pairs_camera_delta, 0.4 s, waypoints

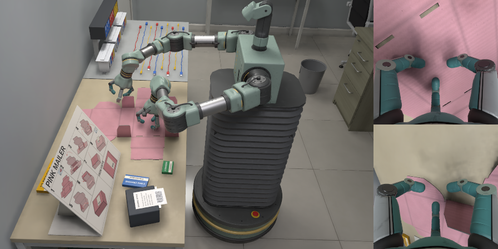R -359 -145 1830, -37 68 63, 83 55 -12, 47, tips 0 -31 133, 27 16 133, -27 15 133. L -187 -2 1716, -29 74 60, -96 -19 -21, 47, tips 0 32 132, 26 -16 132, -27 -16 132. Base. Camera 1105, 3 -77 -64

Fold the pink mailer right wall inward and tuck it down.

R: position x=-1 y=+4 z=+3 rotation rx=+0.2 ry=-0.1 rz=+0.6 grip=-1 thumb thumb_x=+0 thumb_y=+0 thumb_z=+0 index index_x=+0 index_y=+0 index_z=+0 middle middle_x=+0 middle_y=+0 middle_z=+0 | L: position x=+1 y=+12 z=+10 rotation rx=-0.2 ry=-0.2 rz=+0.1 grip=+11 thumb thumb_x=+0 thumb_y=+0 thumb_z=+1 index index_x=+3 index_y=-8 index_z=+5 middle middle_x=-6 middle_y=-6 middle_z=+6 | base forward=+0 left=+0 turn_left=+0.0
